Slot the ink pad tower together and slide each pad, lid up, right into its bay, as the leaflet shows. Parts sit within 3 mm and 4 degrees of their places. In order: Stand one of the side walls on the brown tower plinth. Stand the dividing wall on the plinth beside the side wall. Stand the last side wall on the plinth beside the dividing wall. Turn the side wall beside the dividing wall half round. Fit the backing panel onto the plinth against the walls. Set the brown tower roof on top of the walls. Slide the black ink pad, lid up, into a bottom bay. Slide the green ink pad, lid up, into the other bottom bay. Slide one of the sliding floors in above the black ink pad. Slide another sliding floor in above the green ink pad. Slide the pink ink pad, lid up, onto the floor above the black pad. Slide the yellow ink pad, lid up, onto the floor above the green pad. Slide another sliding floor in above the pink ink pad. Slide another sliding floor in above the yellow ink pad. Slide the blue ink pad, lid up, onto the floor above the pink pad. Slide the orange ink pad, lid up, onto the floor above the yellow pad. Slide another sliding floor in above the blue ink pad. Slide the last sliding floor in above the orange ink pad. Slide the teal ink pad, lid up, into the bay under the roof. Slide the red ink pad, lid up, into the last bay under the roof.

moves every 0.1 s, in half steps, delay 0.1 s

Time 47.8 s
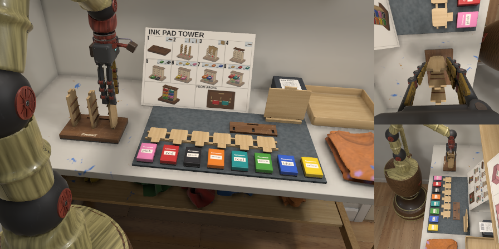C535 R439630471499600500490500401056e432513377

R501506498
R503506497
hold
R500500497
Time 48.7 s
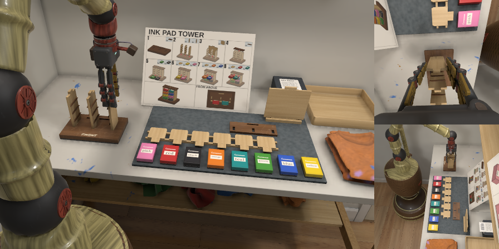C535 R439632471499600500490500401056e432513378

hold
R501496496
hold
hold
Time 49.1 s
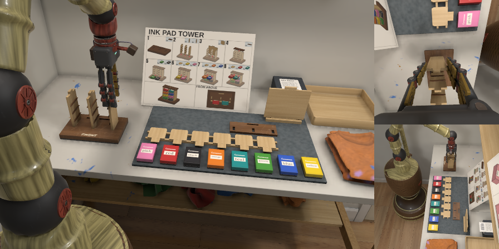C535 R439632471500600500490500401060e432513378

hold
hold
R501490498
R500478497
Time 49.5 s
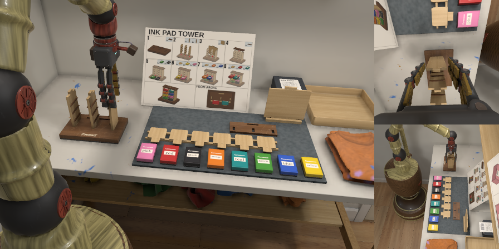C535 R439632471500600500490500401066e432513378

R501462498
R503448497
R517446499502504501485
R537458500503512503500
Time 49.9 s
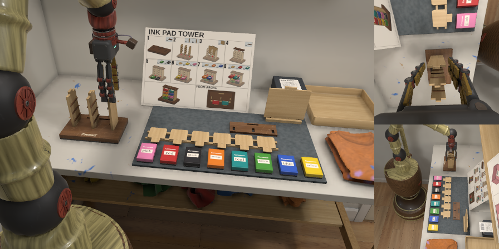C535 R439625471500600500490500401066e432512375

R567476503502520504500
R594488505503526505500
R608494510506532505500
R612496508507534504500
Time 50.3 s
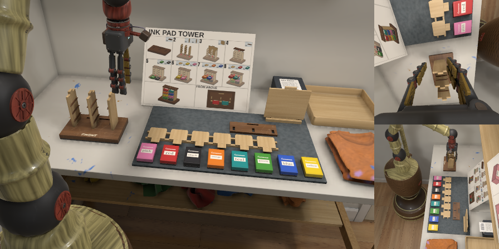C535 R455620473496600503474502403051e437512375

R612496508506534502500
R612496508506534502500
R612498508507534504500
R614496510507534504500
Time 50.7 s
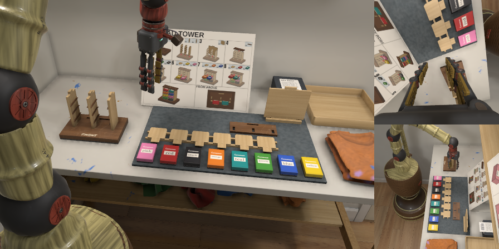C535 R475619475494600508454504411051e442513378

R615494508506534502500
R612496508506534502500
R612496508507534504500
R612496508507534504500
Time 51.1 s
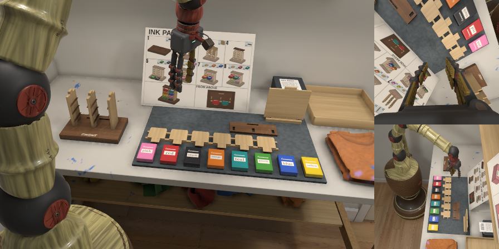C535 R499619478493599514434505425051e451516383

R614496510507534504500
R614496510507534501500
R612496508507534501500
R611496510507534504500
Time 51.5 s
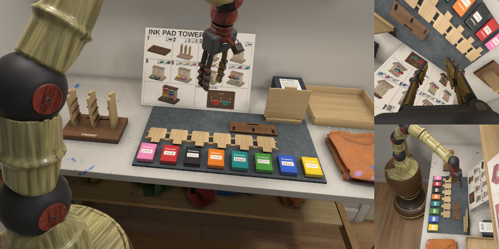C535 R523619480493598520417506444051e463521388

R611496510507534504500
R611496510507534504500
R611496510506534502500
R611494510507534501500
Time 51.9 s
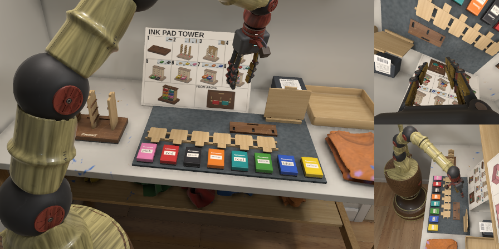C535 R546619483495597525406504466051e476528393

R610496511509534502500
R611496510507534504500
R607496512507532504500
R600496511506530502500
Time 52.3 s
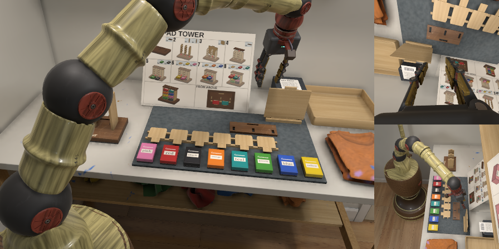C535 R570618485498595530401501489051e490538397

R581498508506526500500
R554504505506518500500
R529506504504512498500
R510506501
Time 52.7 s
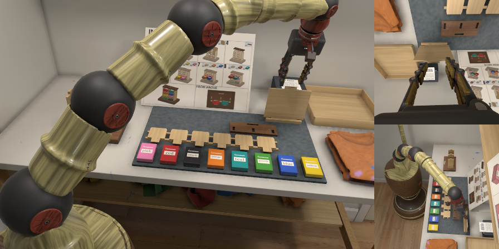C535 R589620487502594534400499508051e502551401

R499504502
R496500499
R496496499500500500500
hold
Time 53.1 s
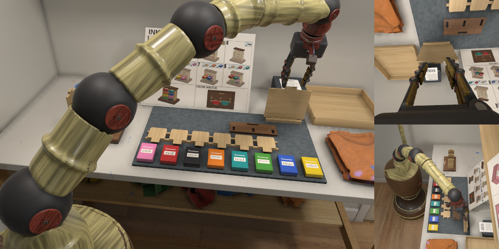C535 R590621487503594534401499510051e503551401

hold
R496508502
R497518503500498500500
R497526503
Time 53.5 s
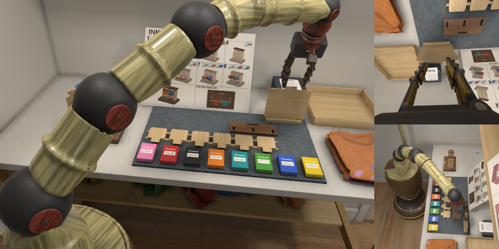C535 R590621487503594534401499510051e503551401

R497522500
R496514499501500498500
R496502499
hold
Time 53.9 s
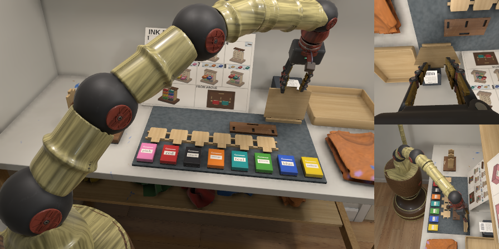C535 R590627488502594534400499509051e503552401

hold
R497498497500500500477
hold
R497498497
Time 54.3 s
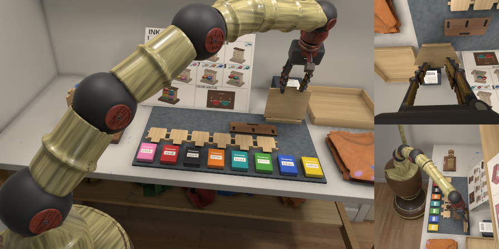C535 R590627488503594534400499509051e503552401

hold
hold
hold
hold
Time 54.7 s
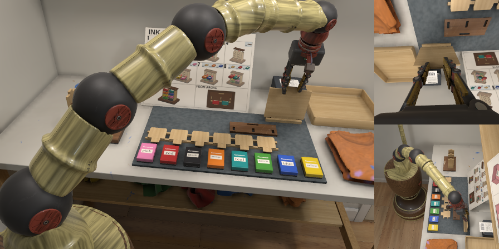C535 R590627488503594534400499509039e503552401

hold
hold
hold
hold
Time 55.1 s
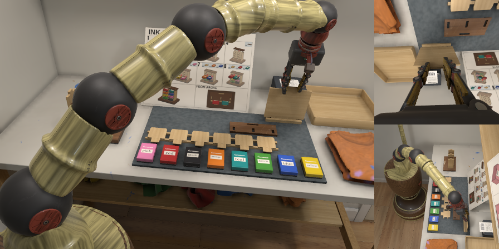C535 R590627488503594534400499509038e503552401

R496496499
R493496499
hold
hold
hold
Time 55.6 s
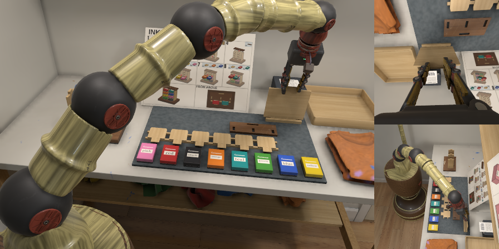C535 R589627488503594534400500509038e503552401

R496482499
R496468499
R490454499
R479454497
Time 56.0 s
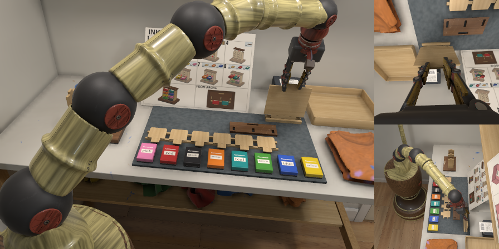C535 R589623488503594534400499509038e502551401

R452464497
R425480495
R399490494
R386494493
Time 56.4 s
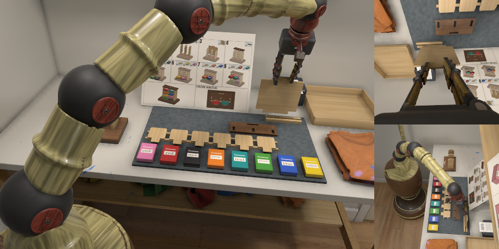C535 R578619488503594535400500509038e495543398

R383496493
R383498493
R383496493
R383496493
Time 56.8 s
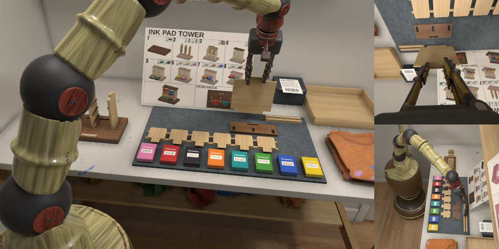C535 R554619486504594535400500509038e479529392

R383496493
R383496493
R383498493
R385496492
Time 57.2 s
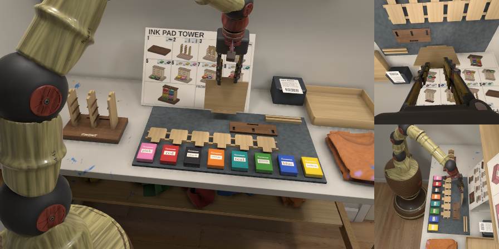C535 R530619485504594535400500510038e464521386

R385498492
R386496493
R386498493
R385498492
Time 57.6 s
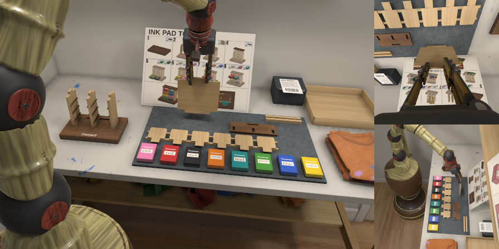C535 R506619484504594534400500510038e451515379

R385496492
R386496493
R386496493
R386498493
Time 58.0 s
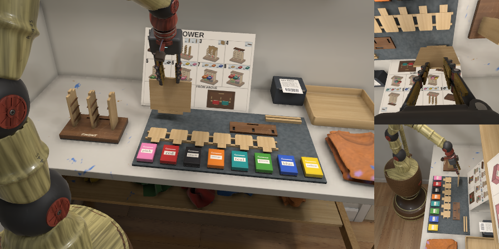C535 R482619482504594534400501510038e441512371

R386498493
R386498493
R388498497
R387498502
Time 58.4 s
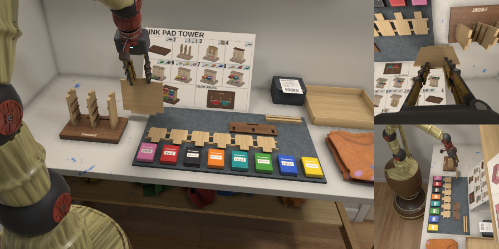C535 R455619481504594534400501510038e433510364

R385500503
R388498503
R395498501
R406500497499500502500
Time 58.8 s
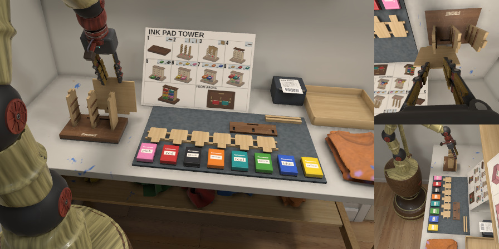C535 R435620482504594534400501510038e430510363

R431504490
R457504486
R479502484
R492498488
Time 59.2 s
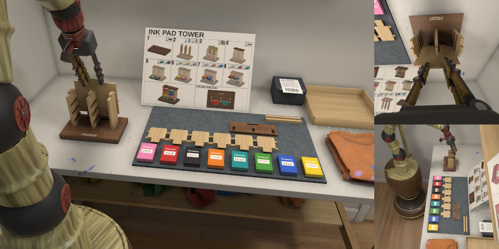C535 R422621480504594533400501510038e428510363

R498498493
hold
hold
hold
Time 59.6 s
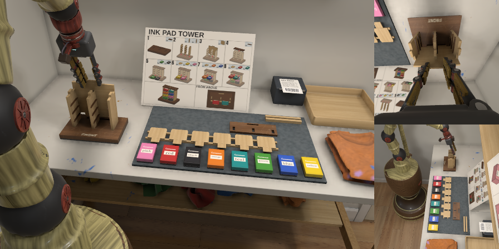C535 R421622479504594533400501510038e428510362

hold
hold
R503496497
R505496497
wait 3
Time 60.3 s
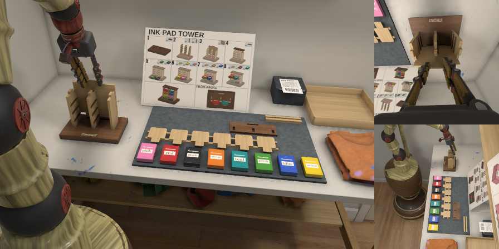C535 R422622479504594533400500510038e428510362

hold
R501498493
R501502490
R501504493
R501506496
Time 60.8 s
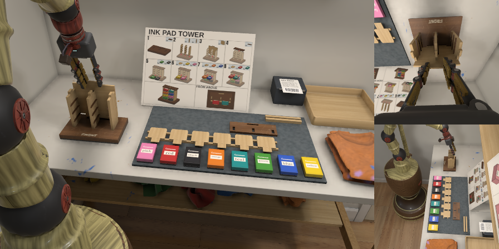C535 R421622478504594533400501510038e428510361

R500508497
R500508497
R500506497
R501506496
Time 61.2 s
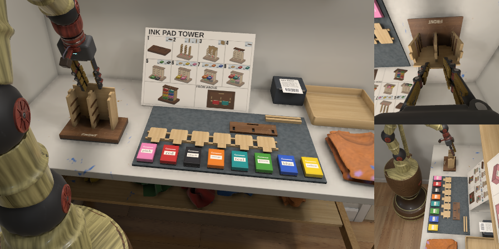C535 R421625478504594533400501510038e428511362

R503508497
R503508497
R500506497
R500502497
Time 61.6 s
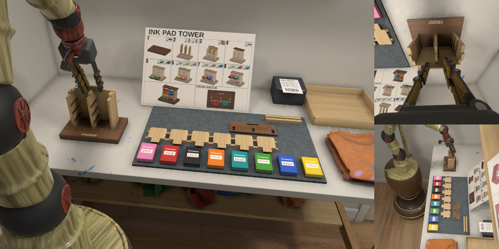C535 R422627478504594533400501510038e428511363

hold
hold
R501498498500498500510
R501498498500498500508
hold
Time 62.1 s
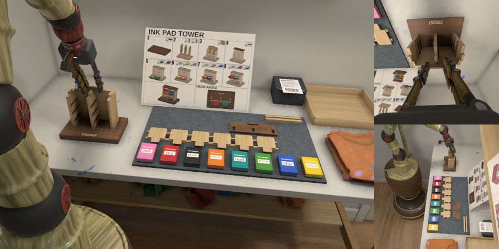C535 R421627478504594533400501509038e428511364

hold
hold
hold
R501492496
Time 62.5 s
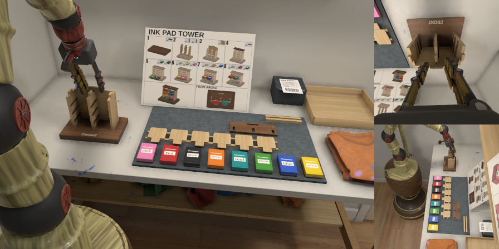C535 R421627479504594533400501509047e428511364

R501480496
R503468497502500501519
R510458498500498500500
R528460495498492499500
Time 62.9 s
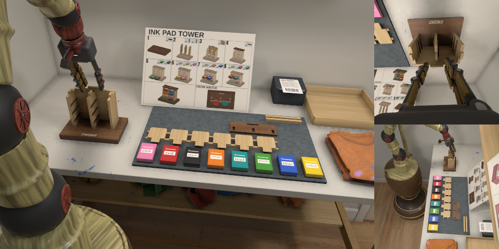C535 R422623478503594534400500509047e428510361

R556470496497482497500
R586484496495474496500
R605494496494468495500
R612502494492464493500
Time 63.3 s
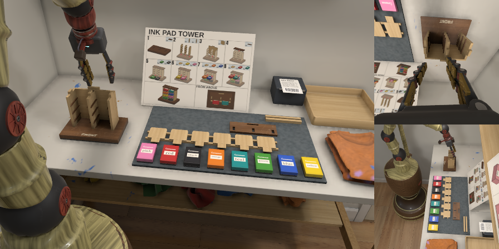C535 R432619478501595532400502497061e430510360

R613504493492464493500
R613506493494464492500
R614508494494464492500
R614510494492464491500
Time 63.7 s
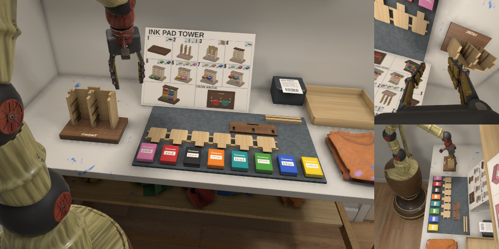C535 R458620478496596526405505468066e436511368

R614512494492464491500
R613516493494464492500
R612520494494464492500
R612522494494464492500
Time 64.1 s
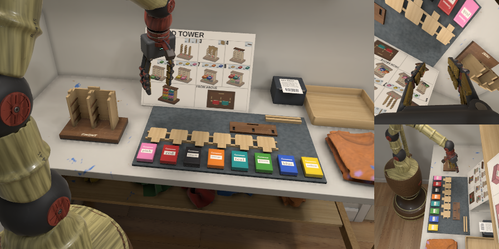C535 R479623477494598521416506447066e442513375

R610524496492464491500
R612528494492466493500
R609532495494466492500
R609534495494466492500
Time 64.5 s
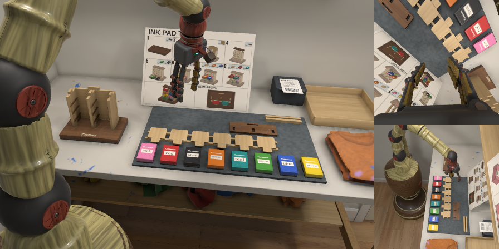C535 R502628477493599515433506426066e454518385

R606534495494466492500
R606538495494466492500
R606540495494466492500
R605540496494466492500
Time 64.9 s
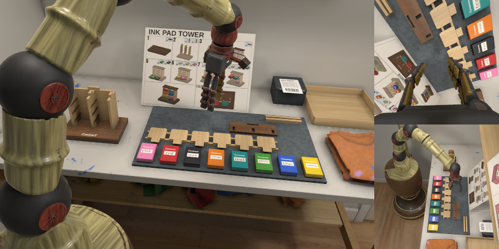C535 R524636476494599509453505412066e467526394

R603542498494466492500
R599544497494468492500
R593542497494470492500
R579538498495474493500
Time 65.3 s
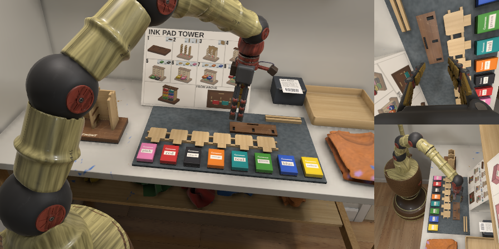C535 R549646475496600502479501402066e484540403

R552532498497482495500
R528524498498490496500
R510512501
R500506500
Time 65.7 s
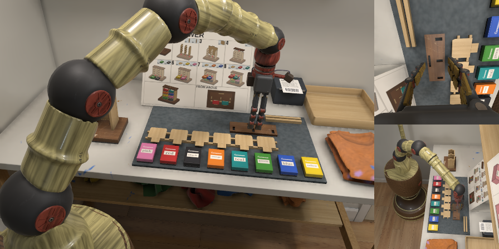C535 R559653475498600500490499400066e489546406

R497502500501500498500
hold
hold
hold
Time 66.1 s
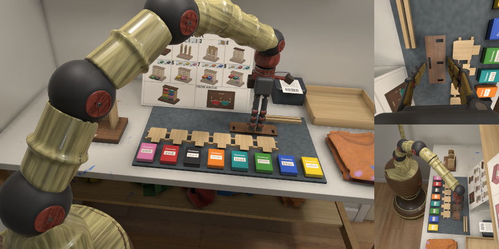C535 R559654475499600500491500400066e490546406

hold
hold
R494496500
R493496502
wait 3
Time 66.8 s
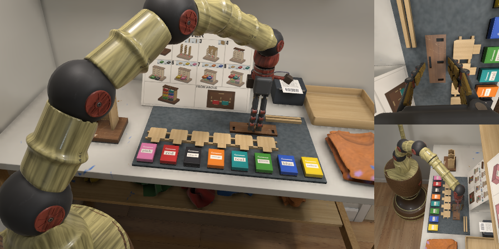C535 R559654476499600500491500400066e489546406

R497506497
R497516497
R497524497
R497520500501500498482
R497514500
